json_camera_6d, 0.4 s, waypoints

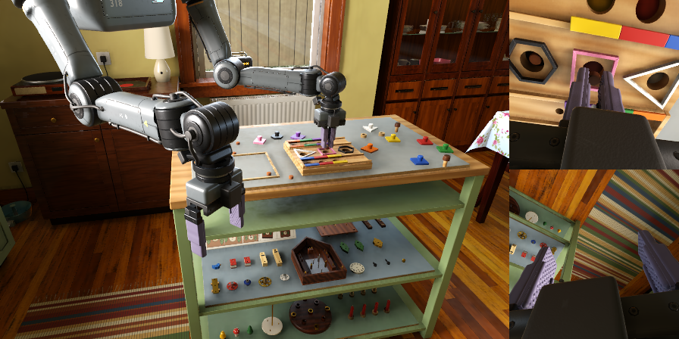R -66 119 641, 1 89 45, -60 37 -71, 94. L 253 -90 1207, 1 89 46, -98 9 -15, 14. Base. Camera 542, -1 -89 -45
{"right": {"position": [-0.066, 0.119, 0.641], "rotation": [0.802, 0.264, -0.536, -0.597, 0.370, -0.712], "gripper": 0.094}, "left": {"position": [0.253, -0.090, 1.207], "rotation": [0.178, 0.451, -0.875, -0.984, 0.090, -0.154], "gripper": 0.014}, "base": [0.000, 0.000, 0.000]}

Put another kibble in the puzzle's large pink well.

{"right": {"position": [-0.066, 0.118, 0.641], "rotation": [0.802, 0.264, -0.536, -0.597, 0.370, -0.712], "gripper": 0.094}, "left": {"position": [0.253, -0.082, 1.214], "rotation": [0.181, 0.450, -0.875, -0.983, 0.093, -0.156], "gripper": 0.012}, "base": [0.000, 0.000, 0.000]}
